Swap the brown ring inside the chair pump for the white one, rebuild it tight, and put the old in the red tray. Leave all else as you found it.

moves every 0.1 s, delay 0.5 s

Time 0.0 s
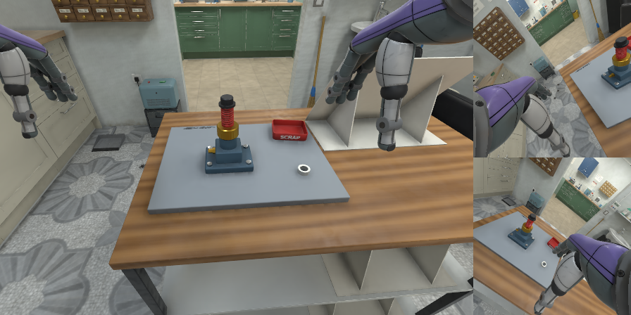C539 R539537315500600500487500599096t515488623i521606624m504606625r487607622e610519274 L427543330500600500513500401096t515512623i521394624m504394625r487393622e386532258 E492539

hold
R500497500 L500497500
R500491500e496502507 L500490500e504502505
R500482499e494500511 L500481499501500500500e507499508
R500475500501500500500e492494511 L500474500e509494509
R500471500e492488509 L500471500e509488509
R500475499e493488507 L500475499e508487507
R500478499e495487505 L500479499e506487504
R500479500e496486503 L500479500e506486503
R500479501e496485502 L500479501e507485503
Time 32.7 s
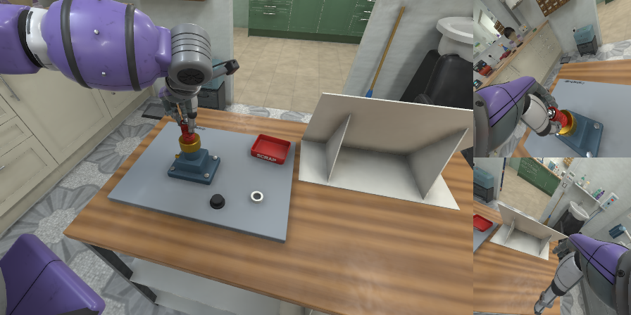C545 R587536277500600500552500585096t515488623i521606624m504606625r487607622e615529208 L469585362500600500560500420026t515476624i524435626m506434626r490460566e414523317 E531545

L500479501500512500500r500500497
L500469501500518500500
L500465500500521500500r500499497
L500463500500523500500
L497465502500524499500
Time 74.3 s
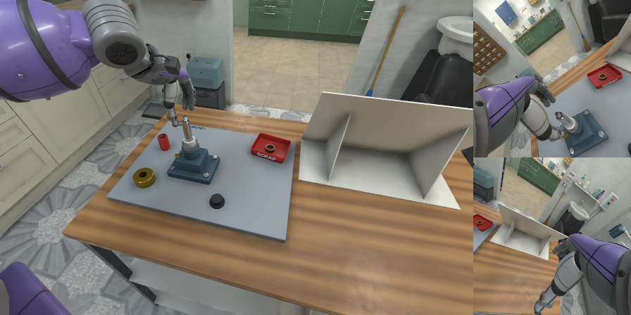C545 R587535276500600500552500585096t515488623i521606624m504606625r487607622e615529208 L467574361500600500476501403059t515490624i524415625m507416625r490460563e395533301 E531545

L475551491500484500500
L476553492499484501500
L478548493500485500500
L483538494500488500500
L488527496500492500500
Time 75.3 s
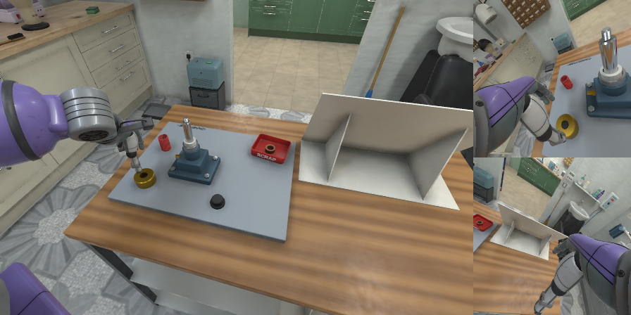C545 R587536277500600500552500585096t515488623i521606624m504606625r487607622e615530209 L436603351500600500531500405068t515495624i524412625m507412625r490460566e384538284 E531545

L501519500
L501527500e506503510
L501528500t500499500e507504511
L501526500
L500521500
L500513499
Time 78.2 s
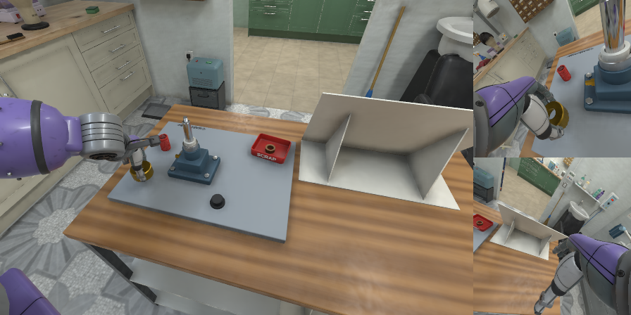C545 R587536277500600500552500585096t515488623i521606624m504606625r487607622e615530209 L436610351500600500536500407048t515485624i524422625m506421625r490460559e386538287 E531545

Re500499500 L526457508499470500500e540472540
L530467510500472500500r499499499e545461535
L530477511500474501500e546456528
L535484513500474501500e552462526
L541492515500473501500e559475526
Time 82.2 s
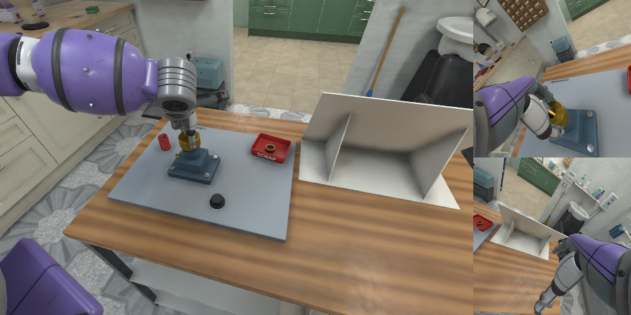C545 R587535277500600500552500585096t515488623i521606624m504606625r487607622e615530209 L469595362500600500531500405048t517485624i524422625m506422625r489457556e408528314 E531545

L483495508501495500500t500499500i500497500m500497500
L478497511501494500500t499497500i500495501m500495501
L479498515500493500500t499494500i500496501m500496501
L484498520500493500500t501493500i500494500m500494500r500501502
L489498523500493499500t504496501i500490500m500490500r500501505
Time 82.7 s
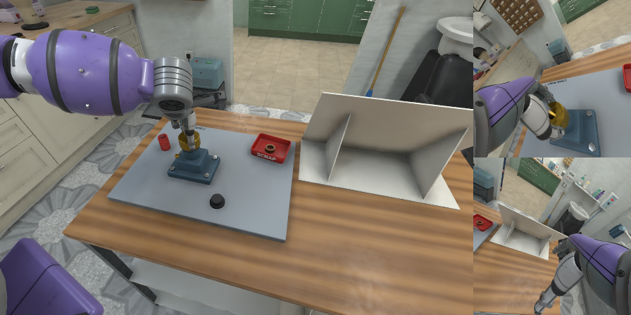C545 R587536277500600500552500585096t515488623i521606624m504606625r487607622e615530209 L469595363500600499529499404049t516488624i524424625m506423625r489457556e407528313 E531545

L495498524501493499500t508496501m500492500r501503506
L501498523500493499500t511496501r501502506
L508498519500493500500t513498501r500501505
L513499514500493500500t514501501
L517500507500493500500t512505501r500500502
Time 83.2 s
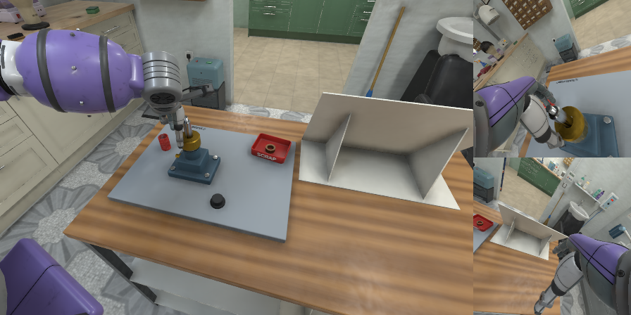C545 R587535277500600500552500585096t515488623i521606624m504606625r487607622e615530209 L460595368499600500538500407066t509499624i524418626m506417626r489457556e405529311 E531545

L517500501500493500500t508507500
L516500495500494500500t504508500
L515501490500494500500t501509499e514495508
L512501486500494500500t497508499
L508500482500494500500t495506499
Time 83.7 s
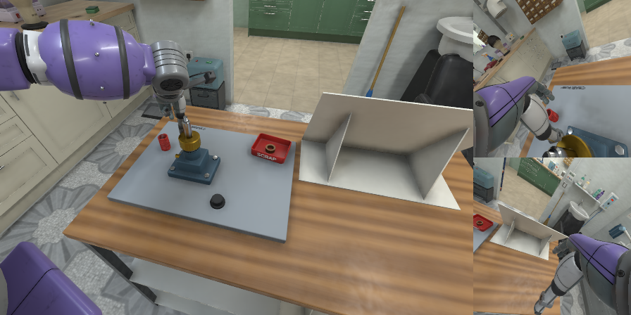C545 R587536277500600500552500585096t515488623i521606624m504606625r487607622e615530209 L460594378500600500547500412065t515489625i524410626m506410626r490460565e410528315 E531545

L502501480500494500500t494504500
L497500480500494500500t493502500
L492500481500494500500t491501500
L487500484499494500500t491498500
L483500490499494500500t491496500
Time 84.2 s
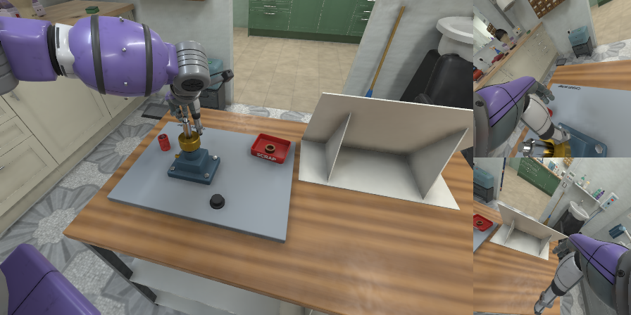C545 R587536277500600500552500585096t515488623i521606624m504606625r487607622e615530209 L468594375500600500556500417073t523497624i524410626m506410626r490460566e418526319 E531545

L479500495500494501500t493494500
L478500501500495501500t495491500
L479500506500494500500t498489500
L482501512500494500500t502489501
L486500516500494500500t506491501e501498501
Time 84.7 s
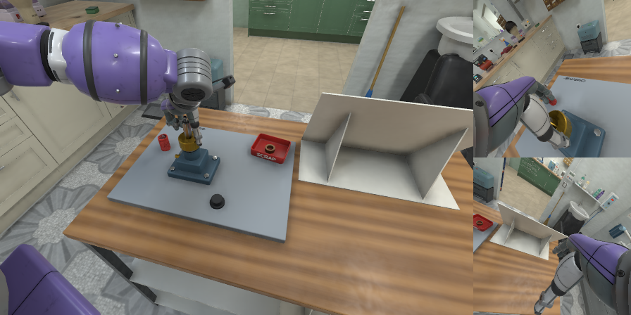C545 R587536277500600500552500585096t515488623i521606624m504606625r487607622e615530209 L466594366500600500565500424079t518504624i524410626m506410626r490460566e415527318 E531545

L492500518500494500500t509493501e506495504
L498499519501494500500t510495501
L504500518501494500500t511499501
L510500515501494500500t510502501
L515500510500493500500t509505501
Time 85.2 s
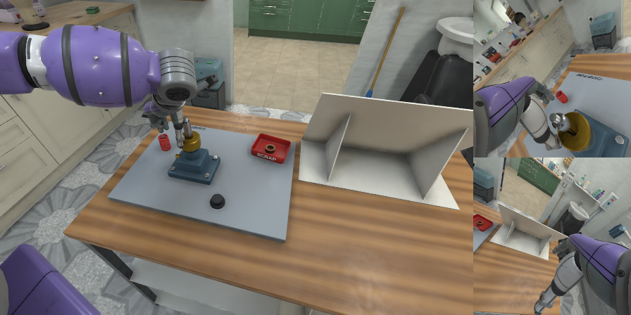C545 R587536277500600500552500585096t515488623i521606624m504606625r487607622e615530209 L457595366500600500572500431074t506498623i524410626m506410626r490460566e410529315 E531545

L517500505500494500500t506508500
L518500499500494500500t503509500
L518500494501494500500t500511500
L516500489500494500500t497511500
L513501484500495500500t494510499
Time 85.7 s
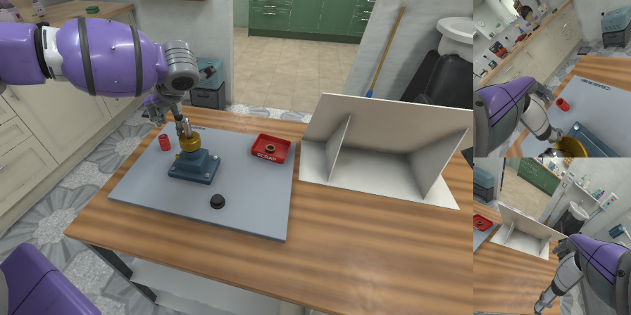C545 R587536277500600500552500585096t515488623i521606624m504606625r487607622e615530209 L456595374500600500579500438064t514488624i524410626m506410626r490460566e415527318 E531545

L508500481500495500500t493508499
L502500480500495500500t491505499
L495500480500494500500t491501499e494497497
L490501482499494500500t491498500
L486500487499494500500t493495500
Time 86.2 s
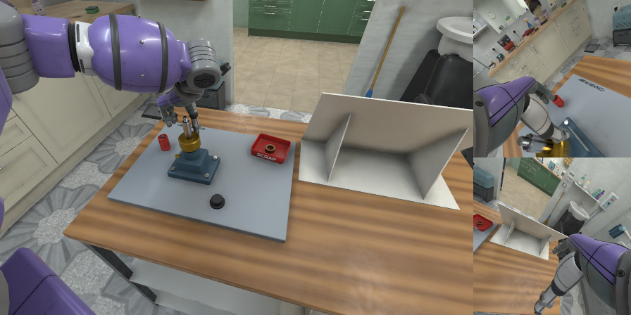C545 R587536277500600500552500585096t515488623i521606624m504606625r487607622e615530208 L464595373500600500585500448070t523495625i524410626m506410626r490460566e423526322 E531545

L482501491500495500500t495493500
L479500496500494500500t498491500
L478501501500494500500t501491501
L480500508500494500500t504492501
L484500513500494500500t507493501
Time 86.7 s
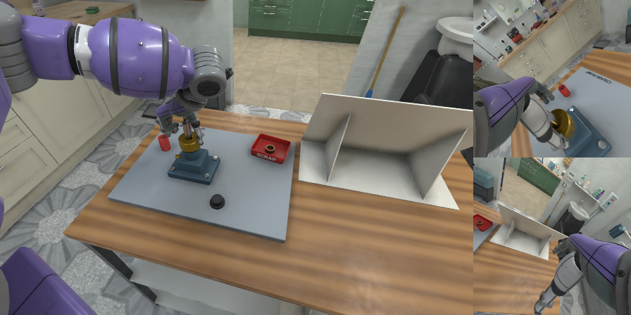C545 R587536277500600500552500585096t515488623i521606624m504606625r487607622e615530208 L464595363500600500590500457080t515505623i524410626m506410626r490460566e422526322 E531545

L489500516500493500500t509493501
L495500518500493500500t511496501
L502500518501494500500t513500501
L508500517501494500500t512504501
L513501513501494500500t509507501
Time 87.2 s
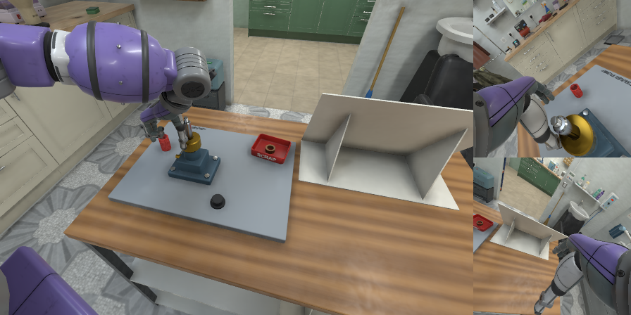C545 R587536277500600500552500585096t515488623i521606624m504606625r487607622e615530209 L455595361500600500594500465074t506499623i524410626m506410626r490460566e416528319 E531545

L517501508500494500500t505508500
L520501503500494500500t502510500
L520501498500494500500t498511499e519497508
L519500492501494500500t495510499e515497506
L517500488501495500500t493509499e511498504
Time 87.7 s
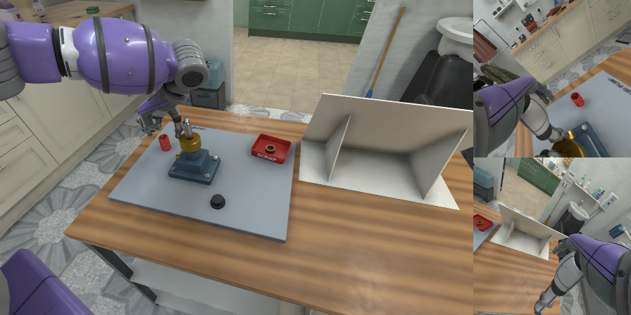C545 R587536277500600500552500585096t515488623i521606624m504606625r487607622e615530208 L453595369500600500597500476064t517488624i524410626m506410626r490460566e419528320 E531545

L520499483500495500500t491506499
L523500481499495500500t491502500
L517500487t494498500r500500501
L507500495500499500500t499495501
hold
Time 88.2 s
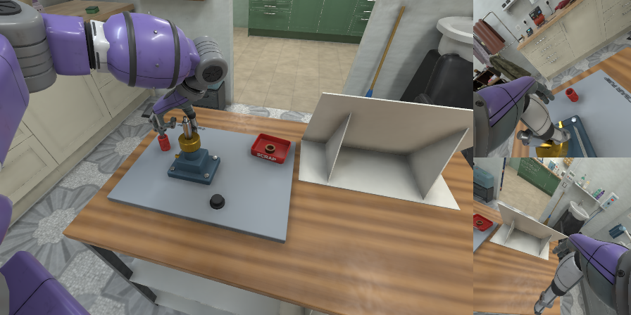C545 R587536277500600500552500585096t515488623i521606624m504606625r487607622e615530208 L461595369500600500599500487072t524497624i524410626m506410626r490460566e428526324 E531545

hold
hold
Lt501499500
L495500501
L486500501
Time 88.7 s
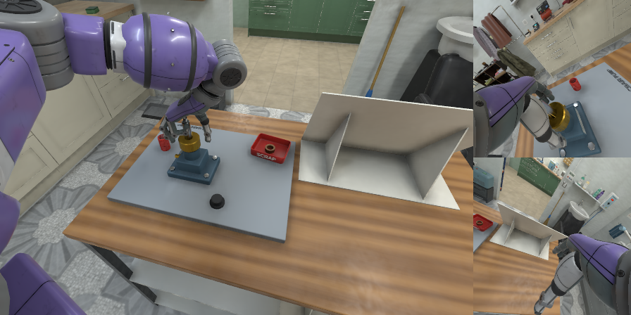C545 R587536277500600500552500585096t515488623i521606624m504606625r487607622e615530209 L469595362500600500600500493076t514500624i524410626m506410626r490460566e433527326 E531545

L483500499
L489501495
L494501493
L495500491t498492501
L493500492t498491501
L491500492t498489501
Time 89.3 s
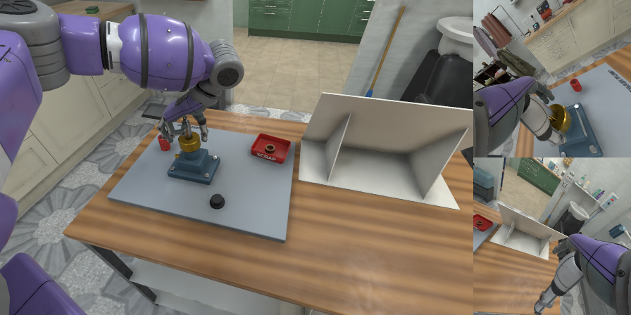C545 R587536277500600500552500585096t515488623i521606624m504606625r487607622e615530209 L467595362500600500600500493072t515497625i524410626m506410626r490460566e430527325 E531545

L490500494t499487501
L489501496t501486501
L488501498t503486501
L487500499t506486501
L487500501t509487501
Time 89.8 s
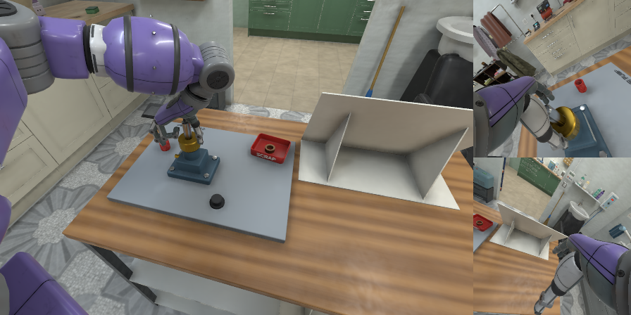C545 R587536277500600500552500585096t515488623i521606624m504606625r487607622e615530209 L463595359500600500600500493079t515504624i524410626m506410626r490460566e426527324 E531545

L489500504t510490501e494498497
L490500505t511495501e495497497
L491500506t511499501
L492500507t511502501
L493501509t510505500
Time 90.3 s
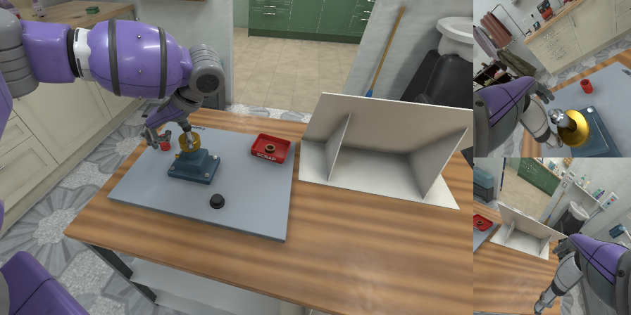C545 R587536277500600500552500585096t515488623i521606624m504606625r487607622e615530209 L459595357500600500600500492072t508496624i524410626m506410626r490460566e421528322 E531545

L495501510t509508500
L496501510t508510500
L498501510t506511500
L500501511t504512499
L502500511t502512499
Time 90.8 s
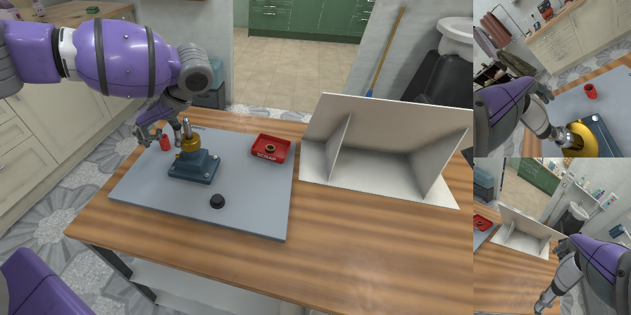C545 R587536277500600500552500585096t515488623i521606624m504606625r487607622e615530209 L453595358500600500600500493062t514486625i524410626m506410626r490460566e418527320 E531545

L504500511t500513499
L506500510t499513499
L507500509t498513499
L509500508t497513498
L511500507t496514498
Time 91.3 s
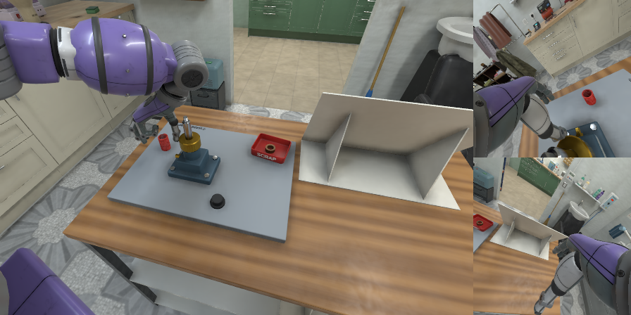C545 R587536277500600500552500585096t515488623i521606624m504606625r487607622e615530209 L451595362500600500600500493066t520490625i524410626m506410626r490460566e418528320 E531545

L512500506t494513498
L512500504t492512498
L512500502t490511498
L513500500t489509498
L513500498t488506498
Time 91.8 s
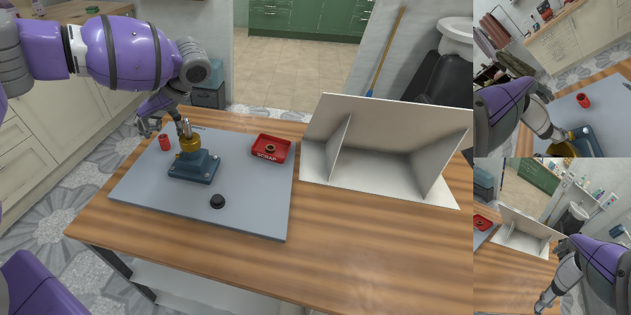C545 R587536277500600500552500585096t515488623i521606624m504606625r487607622e615530209 L452595367500600500600500494070t521494625i524410626m506410626r490460566e421527321 E531545

L512499497t488502498
L511499496t488499499
L510499494t489497499
L509500493t490495500e504496501
L508500492t491493500
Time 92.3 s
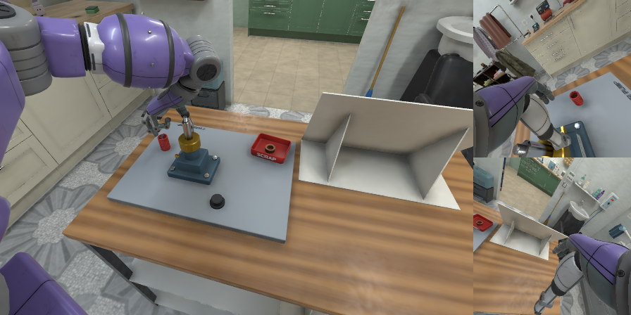C545 R587536277500600500552500585096t515488623i521606624m504606625r487607622e615530208 L457595370500600500600500494079t520503624i524410626m506410626r490460566e426528323 E531545

L506500491t492492500
L504500490t493493499
L507501488t493493499
L515501487
L516500489t494494500
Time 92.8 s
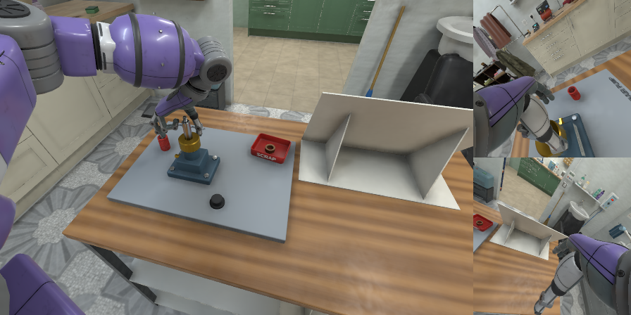C545 R587536277500600500552500585096t515488623i521606624m504606625r487607622e615530208 L462595368500600500600500494081t515505623i524410626m506410626r490460566e429527325 E531545

L510500495t500497501
L503500499t506500502
Lt507501501
hold
L500501500t503496500i500504500m500505500
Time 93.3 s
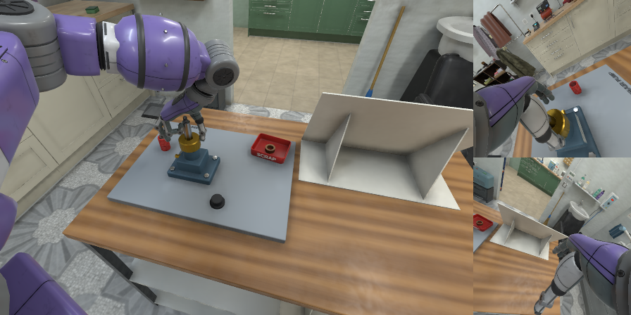C545 R587536277500600500552500585096t515488623i521606624m504606625r487607622e615530209 L467595364500600500600500494073t509498623i524410626m506410626r490460566e431527325 E531545

L500504500t501495500
L500504500500501500500t501495500m500505499
Lt500495500i500504500m500505500
Lt500495500i500504500m500505500
L500500500t500495500i500504500m500505500
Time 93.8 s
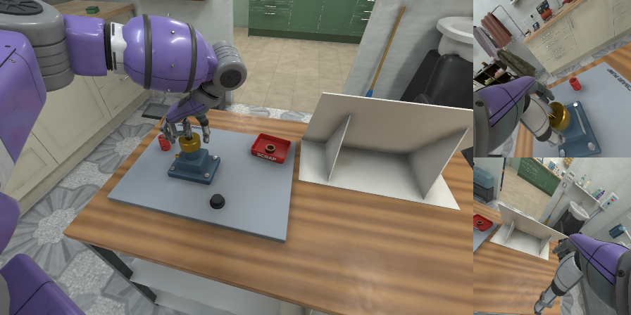C545 R587536277500600500552500585096t515488623i521606624m504606625r487607622e615530209 L469595362500600500600500493072t514496624i524410626m506410626r490460566e433527326 E531545

L500501500500501500500t500496500i500504500m500505500
Lt500496500i500505500m500501500
L500500500500501500500t500501500i500505500
Lt499500500i500500499m500501500
L500500500500501500500t501485498i499506499m500509498r500500498
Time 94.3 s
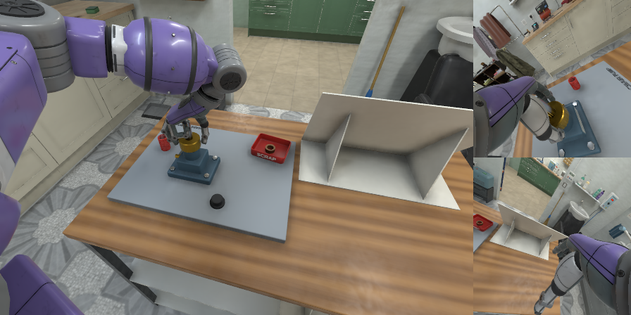C545 R587536277500600500552500585096t515488623i521606624m504606625r487607622e615530209 L469597362500600500600500492059t515490624i524415626m506417625r490460566e433527326 E531545

Lt502469494i499514498m500515496r500500497
L501500500500502500500t504460488i498520497m500520494r500500497
L500500500500505500500r500500497
L500500500500510500500t503461488i498521496m500522494r500500497
L500500501500517500500r500500497
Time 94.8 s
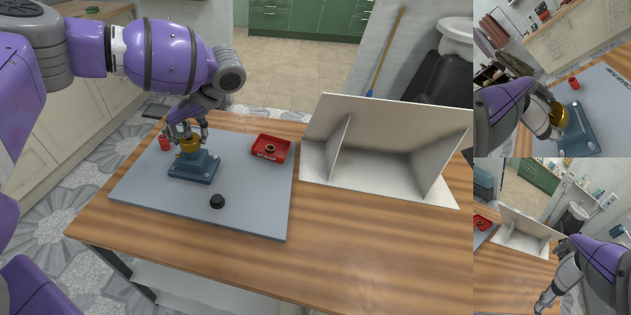C545 R587536277500600500552500585096t515488623i521606624m504606625r487607622e615530209 L469597362500600500600500491053t515487624i524420626m506419626r490460566e432527326 E531545

L500500501500522500500t502461487r500500497e487496495
L500500501500522500500
L500500500500520500500r500499497
L500500501500519500500
L500500501500520500500
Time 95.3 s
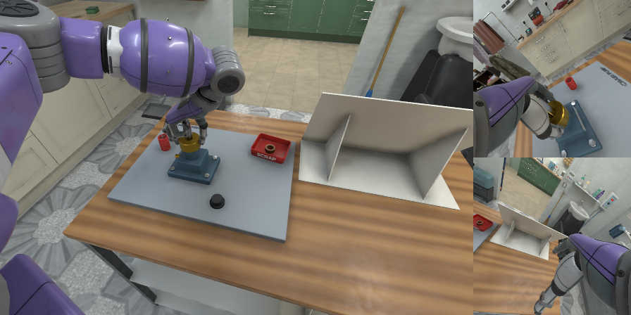C545 R587536277500600500552500585096t515488623i521606624m504606625r487607622e615530209 L469597362500600500598500481048t516484624i524421625m506421625r490460561e431527326 E531545

L500500501500520500500r500499499
L501500501500520500500e485498493
L501500501500520499500
L501500501500518499500t498460487r500499499
L501500502501513500500
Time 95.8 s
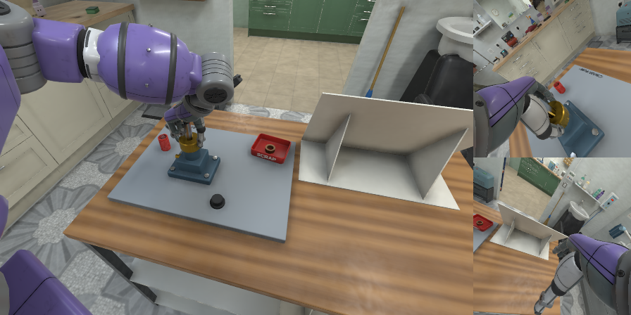C545 R587536277500600500552500585096t515488623i521606624m504606625r487607622e615530209 L469597362500600500585500447047t517484624i524422625m506422625r490459557e425527323 E531545

L502500502501509500500t495460487m501519494
L502500502500508500500
L502500502500508499500t493460487
L502500502500508500500
L502500501500508500500
